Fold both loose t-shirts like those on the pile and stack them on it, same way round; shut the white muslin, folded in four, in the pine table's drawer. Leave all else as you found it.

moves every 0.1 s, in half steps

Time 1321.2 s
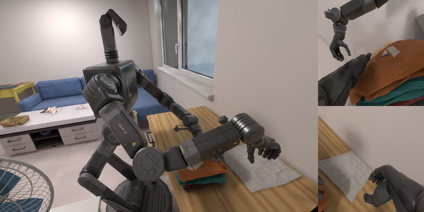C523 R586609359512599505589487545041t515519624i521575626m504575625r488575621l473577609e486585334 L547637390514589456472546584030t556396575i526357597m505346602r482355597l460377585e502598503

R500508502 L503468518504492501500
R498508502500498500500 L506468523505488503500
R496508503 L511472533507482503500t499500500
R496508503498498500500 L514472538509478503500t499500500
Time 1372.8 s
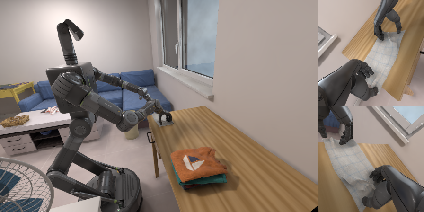C523 R497648510501600500572500569058t515510624i521584625m504583625r487584622l473586609e447594421 L476647558500600500404500528036t515479624i521428625m504428625r488427621l473426609e383572589

R493498495 L494498499
R493498493
R495498493 L496496499
R495498493 L496496499
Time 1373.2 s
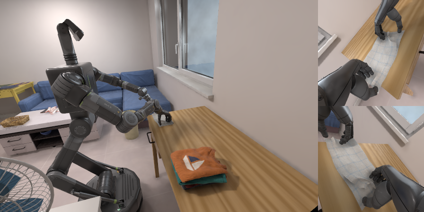C523 R496648509501600500572500569058t515510624i521583625m504583625r487584622l473586609e447595420 L475647558500600500404500528036t515478624i521428625m504428625r488428621l473426609e383572590

R495498493
R493498493 L496498499
R493498493
R493498495
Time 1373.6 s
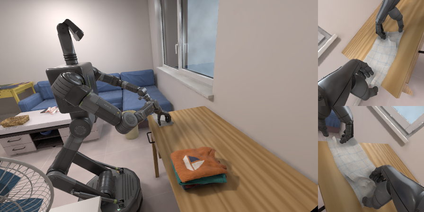C523 R495648508501600500572500569058t515510624i521583625m504583625r487584622l473586609e446596419 L475647558500600500404500528036t515478624i521428625m504428625r488428621l473426609e382572590

R495496495
hold
hold
hold
R498494498t500507500i500495500m500494500r500494500l500494500 L500492498t500506500i500494500m500494500r500494500l500494500
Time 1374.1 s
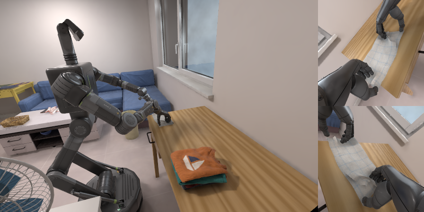C523 R495648508501600500572500569058t515510624i521583625m504583625r487584622l473586609e446596418 L475647558500600500404500528036t515478624i521428625m504428625r488428621l473426609e382572590

R500490498t500512500i500489500m500489500r500489500l500489500 L498486498
R500486498t500512500i500488500m500488500r500488500l500488500 L498482500500500498500
R500484500500498500500t500502500i500499500m500499500r500494500l500495500 L496480501
R500482502t501511498i500495499m500497499r500495500l500495500 L498478500499502496500
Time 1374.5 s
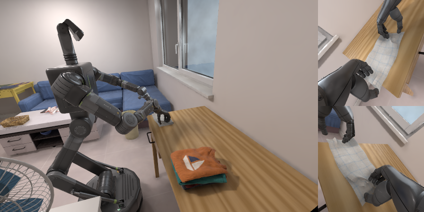C523 R495646508500600500572500570037t515521624i521573626m504573625r487573622l473574609e447595418 L474645559501600500404501528047t515484624i521422625m504422625r488422621l473420609e381571591

R500482502500496500500t500502500i500496500m500496500 L496474503499504494500
R501486504t500503500m500495500 L497474505497504494500
R501488504500496500500t500501500i500499500m500499500r500497500l500497500 L497472505497506492500
R499488508500494500500t501514497i500493498m500497499r500495500l500496500 L497470509496508490500
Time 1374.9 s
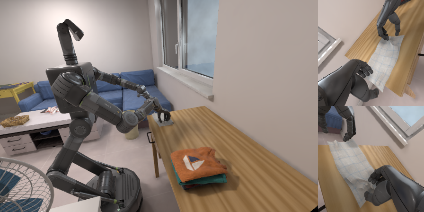C523 R495643509500600500570500571030t515524624i521569625m504570625r487569622l473571609e448594419 L474640560505600498405505531047t515484624i521422625m504422625r488422621l473420609e379568592

R500488512500490500500t500501500i500498500m500499500r501500500l500501500 L496468515496512486500
R499490516500486500500t500506499i500495499m500497500r500502500l500502500 L499468520493518483500
R499490520502482500500t499493502i500503501m500501501r500503500 L501468528491522479500
R498492523502480500500 L501466532488524478500
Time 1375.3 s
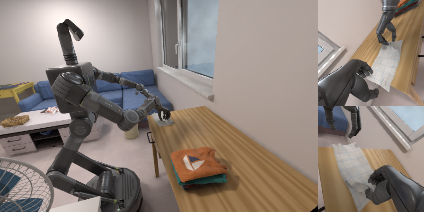C523 R495642513500600500563500578021t515530623i521565625m504568625r488569622l472571609e449592421 L474634564516598492411517541047t515484624i521422625m504422625r488422621l473420609e375565595

R498492523500482500500 L501466532488524478500
R497494519500484500500e511482516 L503466530488524478500
R498496512500488500500 L502466526487524480500
R501498504 L502468522487522482500
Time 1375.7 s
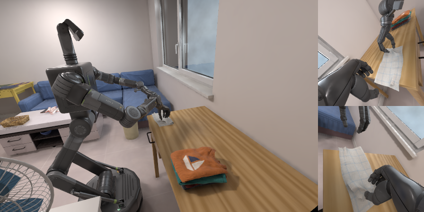C523 R495641517500600500554500584028t515526624i521568625m504569626r488570622l472571609e451589424 L476627570528594480422534553047t515484624i521422625m504422625r488422621l473420609e371568594

R498502500 L503470518489520484500
R499506496 L500472514490516485500
R497512496 L500474512490514487500
R498514498 L500478512490514489500
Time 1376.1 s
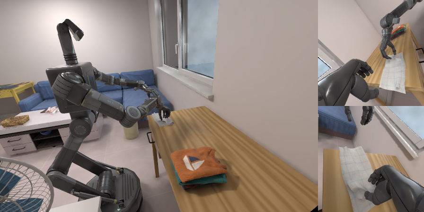C523 R495642517500600500553500585028t515525624i521568625m504569626r488570622l472571609e451589424 L476621574535589469433547558047t515484624i521422625m504422625r488422621l473420609e372572592

R498516498 L502478512490514489500
R500516498 L502480510492512491500
R500516498 L501480508492510491500
R500514498 L501482504493508493500
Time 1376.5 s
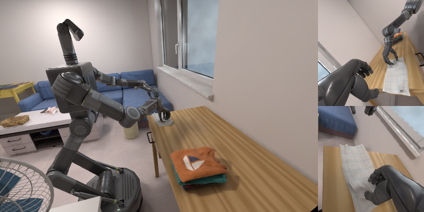C523 R495646517500600500553500585028t515525624i521568625m504569626r488570622l472571609e450590425 L477618576538584461442554561047t515484624i521422625m504422625r488422621l473420609e375574591

R498512498 L500486502495506495500
R498508498 L498492502498504498500
L498494500
hold
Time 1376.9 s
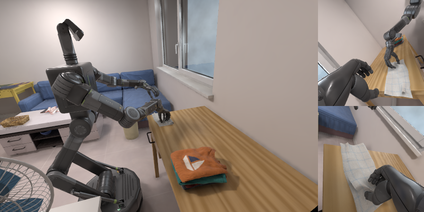C523 R495648517500600500553500585028t515525624i521568625m504569626r488570622l472571609e449591426 L477616577538582457445557561047t515484624i521422625m504422625r488422621l473420609e377575590

hold
hold
R499498496
R499500496
R500502498
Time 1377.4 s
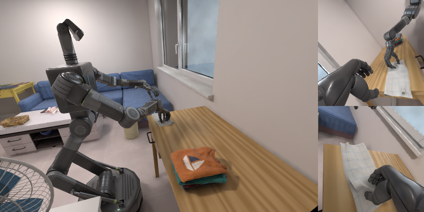C523 R495649517500600500553500585028t515525624i521568625m504569626r488570622l472571609e449591426 L477616577538582457445557561047t515484624i521422625m504422625r488422621l473420609e377574590

hold
Rt500499500
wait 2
R497500494t501494500i500505500m500505500r500505500l500505500
R495500493t501487500i500511500m500513500r500510500l500511500
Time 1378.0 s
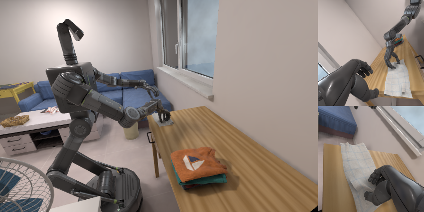C523 R495649517500600500553500585032t515523624i521571625m504571625r487572622l472574609e449591426 L477616577538582457445557561047t515484624i521422625m504422625r488422621l473420609e377574590

R494500491t501479499i500516500m500519499r500512500l500515500
R494500491t501473498i500518500m500523498r500514500l500516499
R494500491t500475498i500514500m500522498r500514500l500512498
R495500493t500481498i500509500m500512500
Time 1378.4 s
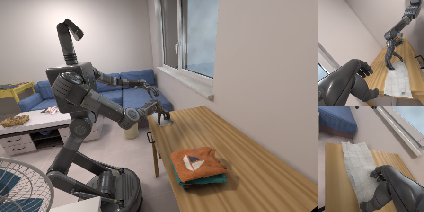C523 R494649515500600500553500585084t516495623i521590626m504597624r487589622l472593608e449592424 L477616577538582457445557561047t515484624i521422625m504422625r488422621l473420609e377574590

R495500493t499498500i500506500m500500501
R495498493t499507502i500501500m500497502r500500499l500499500 L500498498
R495498493t500517503i500495500m500495501r500496500l500498501 Le502494502
R496500490t500506501i500499500m500497501r500501500l500502499
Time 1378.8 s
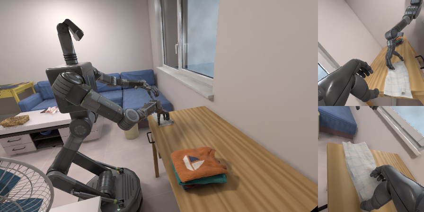C523 R493649515500600500553500585076t515502625i521589626m504597625r487590621l473590609e449592423 L477616577538582457445557561047t515484624i521422625m504422625r488422621l473420609e377574590

R496500490t500505501i500499500m500498500r500499500l499501500
R494500491t500511500i500496500m500495500r500498500l499500500
R494500491t501518500i500491500m500493500
R494500491t501515499i500493500m500494500
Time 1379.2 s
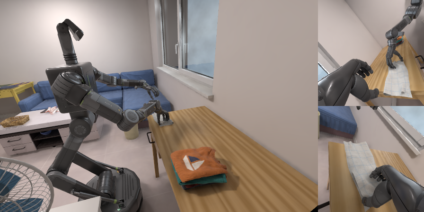C523 R493649513500600500553500585061t515512625i521584626m504592625r488588622l472590609e449593421 L477616577538582457445557561047t515484624i521422625m504422625r488422621l473420609e377574590

R495500493i500495500m500494500r500495500l500496500
R495500493t500504499i500495500m500493500r500491500l500492500
Rt500501500m500493500r500491500l500491500
Rt499499500i500496500m500494500r500492500l500493500
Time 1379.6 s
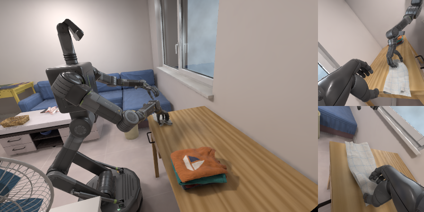C523 R492649512500600500553500585049t516519624i520579626m504586625r488579622l472581609e448593420 L477616577538582457445557561047t515484624i521422625m504422625r488422621l473420609e377574590

Ri500497500m500495500r500495500l500495500
Rm500496500r500496500l500496500
Rt500499500r500497500
Rm500497500l500498500
Ri501499500r500498500
R500494498r500499500
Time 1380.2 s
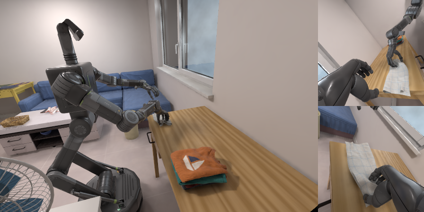C523 R492649512500600500553500585047t515517624i521577626m504582625r488573622l472576609e448593419 L477616577538582457445557561047t515484624i521422625m504422625r488422621l473420609e377574590

R498484498t500499500i500501500r500502500l500502500
R498472498502500500500t500498500i500502500m500498500r500506500l500505500
R500464498t500497500i500503500r500506500l500506500
R500460498504500497500t500498500i500502500
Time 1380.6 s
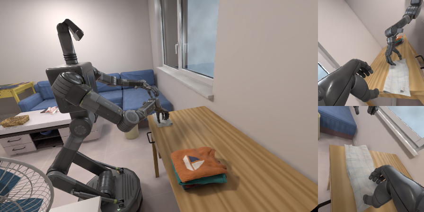C523 R492644512501600501553499585049t515515624i521579626m504580625r488579622l472581609e449592418 L477616577538582457445557561047t515484624i521422625m504422625r488422621l473420609e377574590

R500460498504500497500
R501458496504498497500
R503456495506498497500
R503456491506496497500
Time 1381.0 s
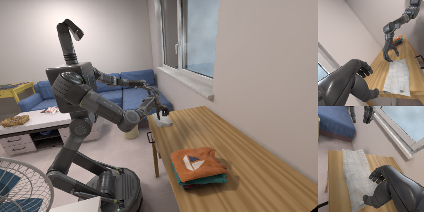C523 R493635512503600504552495585050t515515624i521579626m504580625r488579622l472582609e451591416 L477616577538582457445557561047t515484624i521422625m504422625r488422621l473420609e377574590

R502458489506496497500
R504458487508494497500
R506458485510492496500
R507460483509492494500
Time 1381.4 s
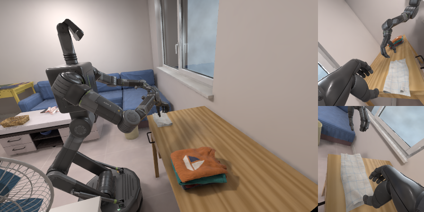C523 R494627510505599510548489587050t515515624i521579626m504580625r488579622l472582609e452590411 L477616577538582457445557561047t515484624i521422625m504422625r488422621l473420609e377574590

R507460481507492495500e514486471
R509462480507490495500
R509466480510490496500
R507472481510490496500
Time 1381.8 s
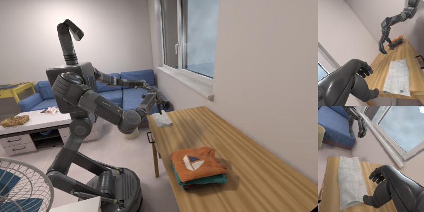C523 R496620506508598516542482589050t515515624i521579626m504580625r488579622l472582609e454587405 L477616577538582457445557561047t515484624i521422625m504422625r488422621l473420609e377574590

R509474478510490496500
R509476480510490496500
R507480483508492497500
R504486487506494497500
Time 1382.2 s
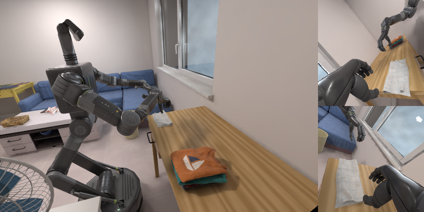C523 R498616503509597522535476590050t515515624i521579626m504580625r488579622l472582609e455586400 L477616577538582457445557561047t515484624i521422625m504422625r488422621l473420609e377574590

hold
hold
hold
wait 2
Rt516508501i501510500m500504501r500501500
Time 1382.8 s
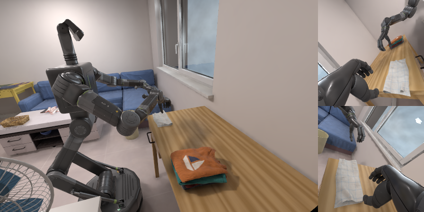C523 R498616503509597523535476591050t515515624i521579626m504580625r488579622l472582609e455586399 L477616577538582457445557561047t515484624i521422625m504422625r488422621l473420609e377574590

Rt541527494i502532494m500520502r499511501l499504499
Rt553550478i504549484m500543497r498534497l495515496
Rt538565461i504548476m500561482r496551486l492524490
Rt502567454i503530481m501548480r496545482l491529484
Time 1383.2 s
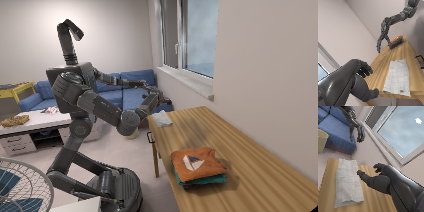C523 R498616503509597523535476591047t573570598i525632608m504633618r485621616l466600603e455586399 L477616577538582457445557561047t515484624i521422625m504422625r488422621l473420609e377574590

Rr497533478l493524483
Rt489520484i501508492m500510491r499514489l496516487
Rt493506496m500507493r499508492l498509492
Rt496502499r500503497l499505495
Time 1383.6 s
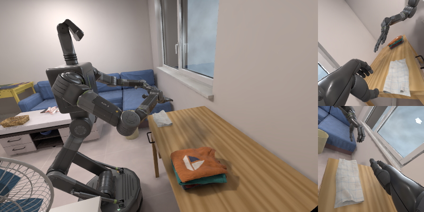C523 R498616503509597523535476591030t559602574i526643598m504651604r482643599l461622587e455586399 L477616577538582457445557561047t515484624i521422625m504422625r488422621l473420609e377574590

R500506498t496502500 L499506496e501522492
R500520498t498501501l499502498e497528505 L499520496e502550486
R498538498500500502500l499501498e495550507 L497536496e501574482
R498550498e495562507 L498548500e503584479
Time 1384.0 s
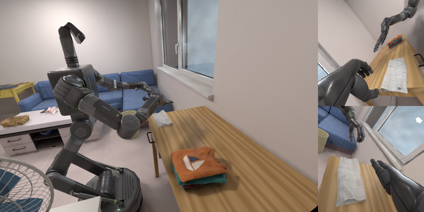C523 R498622503508597523535476591029t556604575i526643597m504653602r483645597l460623585e454591400 L477622577538582457445557561047t515484624i521422625m504422625r488422621l473420609e377582588

R498558498t501500500e495564505 L500558498e506586477
R500550498t500500499l500500501e497560505 L500552498e507576483
R499544496t500500499e500556502 L500544498e504566489
R499540496t497501500e504554501 L498538498500500500500e503562491
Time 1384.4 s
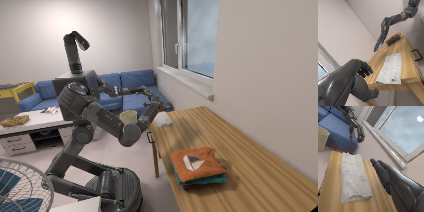C523 R498633503508597523535476591030t557603574i526643597m504653602r483645597l460623585e453603400 L477633577538582457445557561047t515484624i521422625m504422625r488422621l473420609e378598584

R497542496t494503500e504552501 L497540496e503562491
R498540498t496502500l500500499e505552503 L498540498e503560493
R500538498t501500500e505552503 L500538498e503560493
R500538498t501500500l500500499e507552503 L500536498e505560493
